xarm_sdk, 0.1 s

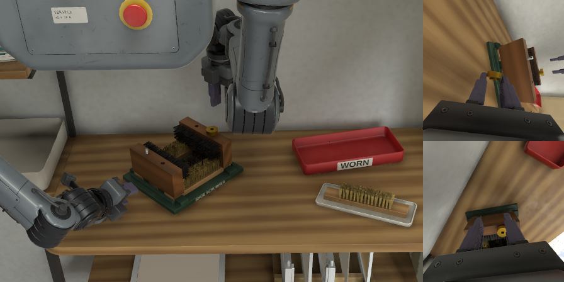R 438 -132 155, 0 0 -100, -67 -74 0, 43. L 213 85 52, 83 -25 -49, 22 -67 71, 29. Base. Camera -925 -237 985, 82 8 -57, 7 -100 -5
right.set_servo_cartesian([437.9, -132.3, 155.3, 179.9, 0.2, -42.3])
right.set_gripper_position(388)
left.set_servo_cartesian([212.5, 84.8, 51.6, 124.9, -30.5, 53.8])
left.set_gripper_position(260)
base.move(0.0, 0.0, 0.0)

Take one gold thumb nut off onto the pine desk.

right.set_servo_cartesian([438.0, -132.1, 155.5, 179.9, 0.2, -42.3])
left.set_servo_cartesian([207.4, 85.9, 50.4, 134.0, -46.5, 37.9])
left.set_gripper_position(4)
